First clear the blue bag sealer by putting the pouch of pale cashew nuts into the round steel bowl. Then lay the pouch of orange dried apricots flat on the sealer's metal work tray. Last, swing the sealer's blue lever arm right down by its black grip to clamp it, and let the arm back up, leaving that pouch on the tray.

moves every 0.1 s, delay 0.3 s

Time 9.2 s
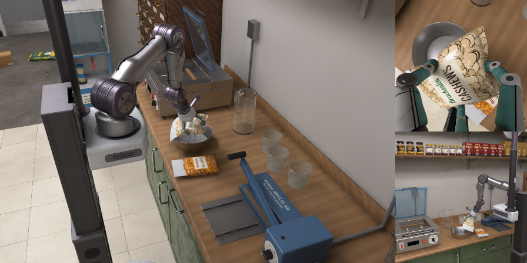C534 R492698563528586542541529414079t500451623i538522623m461523623e473591533

R499501518499498501500t500512499i487492498m515491498
R499499506500499500500t500509500i491495499m511494499
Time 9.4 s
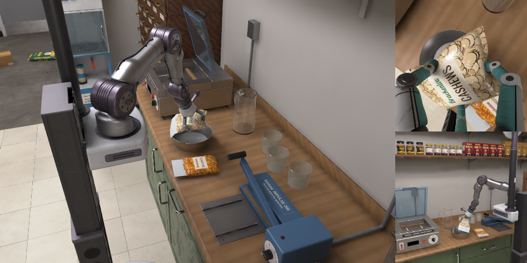C534 R492700577523588541548526416077t500452623i537522623m461522623e470594536

Rt500507500i493496500m508495500
Rt500505500i495497500m507496500
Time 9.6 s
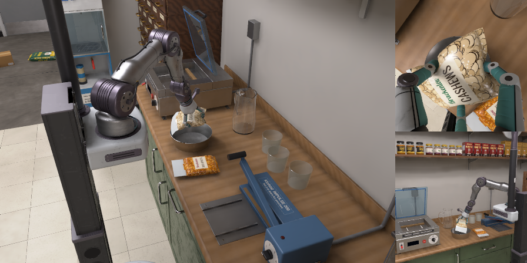C534 R492701583521589540550525417073t500453623i535520623m463521623e469597538

Rt500505500i495497500m507496500
hold
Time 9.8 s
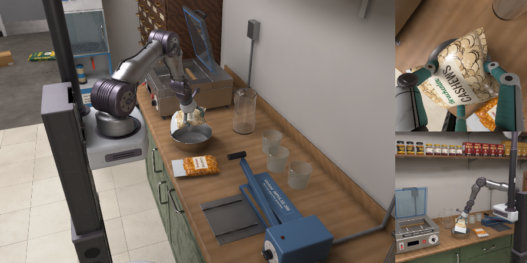C534 R492701584521589540550525417075t500453623i536521623m463522623e468598538

Rt500509500i490494499m512493499
R501499497t500512499i486492498m515491498
